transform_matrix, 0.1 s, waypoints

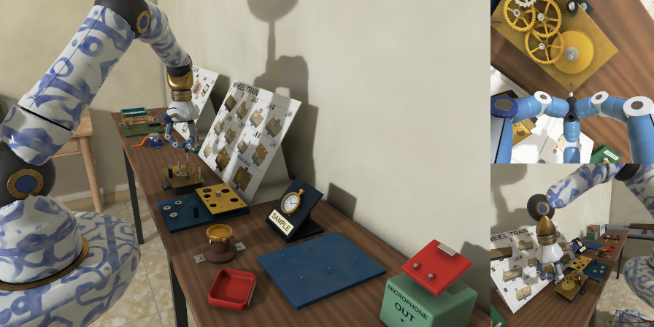R 436 357 953, 0 -1 -100, -25 97 -1, 7, tips 0 -13 132, 10 5 132, -10 5 132. Base. Camera 189 -604 1303, 39 84 -38, 90 -43 -1
matrix: -0.969 -0.246 0.003 0.436 -0.246 0.969 -0.006 0.357 -0.002 -0.006 -1.000 0.953; gripper: 0.007; thumb: 0.000 -0.013 0.132; index: 0.010 0.005 0.132; middle: -0.010 0.005 0.132
base: 0.000 0.000 0.000

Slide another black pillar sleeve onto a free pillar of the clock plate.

matrix: -0.972 -0.234 0.002 0.436 -0.234 0.972 -0.004 0.357 -0.001 -0.004 -1.000 0.949; gripper: 0.000; thumb: 0.000 -0.009 0.130; index: 0.006 0.002 0.130; middle: -0.007 0.003 0.130
